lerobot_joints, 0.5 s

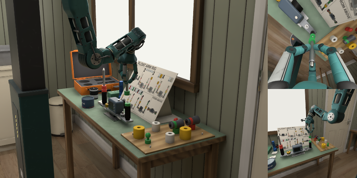R joints -8 7 107 44 -114 100, 387 115 234, 0 0 -100, 28 -96 0, 9, tips 0 -14 152, 10 6 152, -11 6 152. Torso joints 836. Base. Camera -346 -1297 635, 46 85 -27, 88 -48 0
{"j1.pos": -8.3, "j2.pos": 7.1, "j3.pos": 107.3, "j4.pos": 44.0, "j5.pos": -113.5, "j6.pos": 100.4, "grip.pos": 6, "thumb_x.pos": 0.0, "thumb_y.pos": -13.9, "thumb_z.pos": 151.8, "index_x.pos": 10.0, "index_y.pos": 5.8, "index_z.pos": 152.2, "middle_x.pos": -11.2, "middle_y.pos": 6.5, "middle_z.pos": 152.1, "t1.pos": 836.1, "forward.pos": 0.0, "left.pos": 0.0, "turn_left.pos": 0.0}

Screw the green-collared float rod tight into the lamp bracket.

{"j1.pos": -7.9, "j2.pos": 5.6, "j3.pos": 101.4, "j4.pos": 41.6, "j5.pos": -108.1, "j6.pos": 94.5, "grip.pos": 0, "thumb_x.pos": 0.0, "thumb_y.pos": -6.1, "thumb_z.pos": 147.9, "index_x.pos": 0.0, "index_y.pos": -2.2, "index_z.pos": 146.2, "middle_x.pos": -2.2, "middle_y.pos": -0.5, "middle_z.pos": 146.8, "t1.pos": 836.2, "forward.pos": 0.1, "left.pos": 0.0, "turn_left.pos": 0.0}
